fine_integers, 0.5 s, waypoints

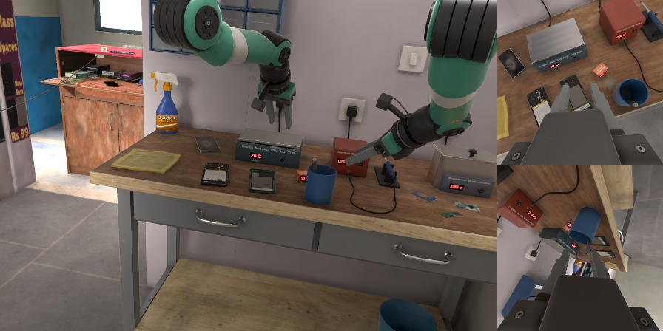R 169 -83 160, 59 52 -62, -79 53 -31, 36. L 269 110 193, 61 -9 -78, -25 -97 -8, 36. Base. Camera -703 37 447, 92 14 -37, 18 -98 8
16878,-8297,15954,-11914,18956,1719,3605,26865,10994,19314,29312,-4064,10315,3635,0,0,0

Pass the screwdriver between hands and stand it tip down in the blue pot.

done
